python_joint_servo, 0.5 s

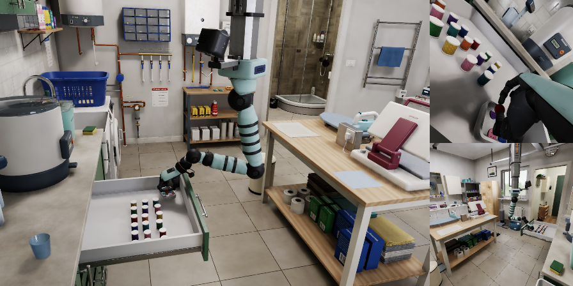R joints 61 -21 130 -21 -62 -3, 231 -270 40, 2 -20 -98, 78 -60 14, 7, tips 15 29 109, 22 58 110, 5 44 67, -12 42 60, -27 39 54. Torso joints 241. Base. Camera 1293 689 872, -79 -50 -37, -55 84 4
arm.servo_j([1.056, -0.370, 2.269, -0.365, -1.087, -0.046])
arm.gripper.move(0.007)
arm.move_thumb(0.015, 0.029, 0.109)
arm.move_index(0.022, 0.058, 0.110)
arm.move_middle(0.005, 0.044, 0.067)
arm.move_ring(-0.012, 0.042, 0.060)
arm.move_little(-0.027, 0.039, 0.054)
torso.move(0.241)
base.move(0.000, 0.000, 0.000)

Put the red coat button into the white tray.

arm.servo_j([1.082, -0.390, 2.277, -0.402, -1.075, -0.050])
arm.gripper.move(0.000)
arm.move_thumb(0.016, 0.033, 0.107)
arm.move_index(0.022, 0.054, 0.108)
